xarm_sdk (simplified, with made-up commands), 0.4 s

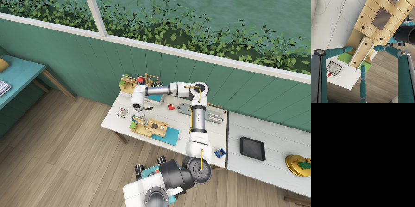R 460 -38 176, -1 2 -100, -80 60 2, 70, tips 0 -41 200, 36 21 200, -36 21 200. Base. Camera 58 -27 1100, 48 -16 -86, -31 -95 0
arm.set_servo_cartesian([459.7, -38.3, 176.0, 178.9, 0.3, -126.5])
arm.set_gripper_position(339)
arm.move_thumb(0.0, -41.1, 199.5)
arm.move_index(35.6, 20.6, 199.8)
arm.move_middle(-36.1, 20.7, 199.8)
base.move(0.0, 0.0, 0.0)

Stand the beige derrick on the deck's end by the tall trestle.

arm.set_servo_cartesian([456.4, -114.5, 205.0, 178.8, 0.4, -115.0])
arm.set_gripper_position(168)
arm.move_thumb(0.0, -25.1, 199.6)
arm.move_index(20.2, 12.0, 199.3)
arm.move_middle(-20.7, 12.1, 199.4)
